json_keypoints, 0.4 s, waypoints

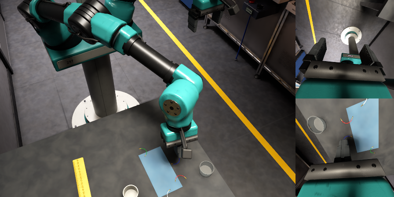R 869 -16 921, 26 -6 -96, -21 -98 0, 0. L 560 276 1096, 0 0 -100, 0 -100 0, 94. Camera 1151 -277 1607, -57 31 -76, 48 88 0
{"right": {"points": [837.7, -9.6, 1036.6, 871.1, -6.6, 920.9, 866.9, -26.1, 920.9]}, "left": {"points": [560.4, 275.6, 1215.6, 560.4, 218.6, 1095.7, 560.4, 332.6, 1095.6]}}

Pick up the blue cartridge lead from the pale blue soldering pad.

{"right": {"points": [839.6, -7.3, 1027.4, 874.2, 2.2, 911.7, 867.5, -30.1, 911.7]}}
